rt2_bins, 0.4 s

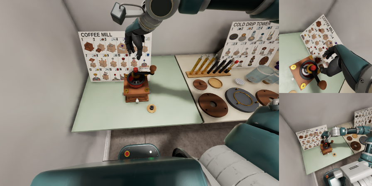R 480 -11 277, -1 1 -100, 87 50 0, 38, tips 15 20 124, 24 73 126, 6 73 125, -10 40 66, -21 39 59. Base. Camera 123 -8 519, 54 -4 -84, -7 -100 0

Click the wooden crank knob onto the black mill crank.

0 128 128 164 128 128 128 69 129 118 128 128 137 128 128 137 128 128 128 128 128 128 128 128 128 128
